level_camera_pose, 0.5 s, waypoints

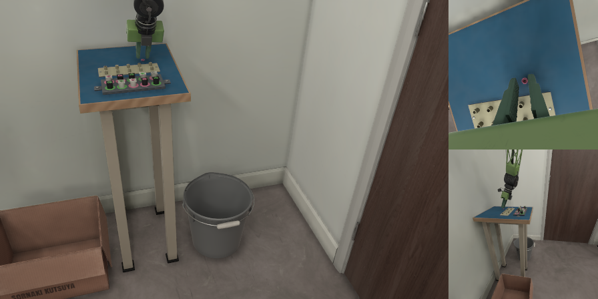R -254 587 1344, -20 92 34, 95 10 29, 19. Camera 1401, 2 58 81, 100 -4 0
R436647586480592534595510529019

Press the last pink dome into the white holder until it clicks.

R437646585487598513599512506019
